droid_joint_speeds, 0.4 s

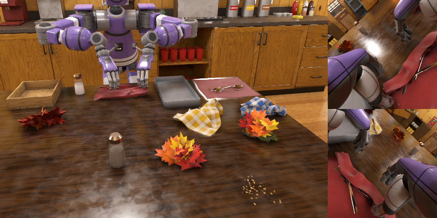R joints 119 37 -92 107 53 -64 59, 570 -44 818, 0 0 -100, 94 35 0, 60, tips 15 10 125, 21 84 126, 4 85 125, -13 85 122. L joints 119 46 -92 110 55 -60 53, 570 101 817, 1 0 -100, -94 34 -1, 60, tips 15 -9 125, 21 -84 126, 4 -84 125, -13 -85 122. Torso joints 293. Base. Camera 1770 -12 1258, -88 16 -44, 18 98 0

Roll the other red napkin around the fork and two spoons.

[-0.10, -0.06, -0.03, -0.09, -0.10, 0.06, 0.02, 0.37, 0.000, 0.000, 0.000, 0.000, 0.000, 0.000, 0.000, 0.000, 0.000, 0.000, 0.000, 0.000, -0.09, -0.03, -0.02, -0.04, -0.11, 0.05, 0.04, 0.37, 0.000, 0.000, 0.000, 0.000, 0.000, 0.000, 0.000, 0.000, 0.000, 0.000, 0.000, 0.000, 0.000, 0.000, 0.000, 0.000]
